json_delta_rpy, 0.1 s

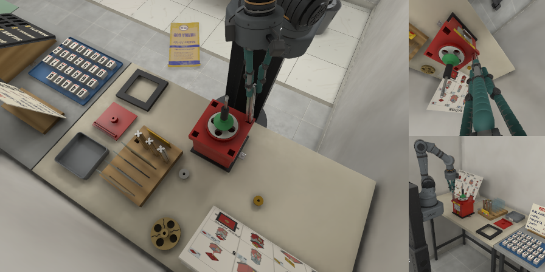R 373 116 259, 20 21 -96, -98 3 -20, 20. Base. Camera 755 191 754, -35 -21 -91, -50 86 -1

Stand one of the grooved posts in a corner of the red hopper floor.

{"arm": {"position": {"x": 3.7, "y": 3.9, "z": 0.6}, "rotation": {"roll": -1.6, "pitch": 1.9, "yaw": 0.0}, "grip": 0.00}}
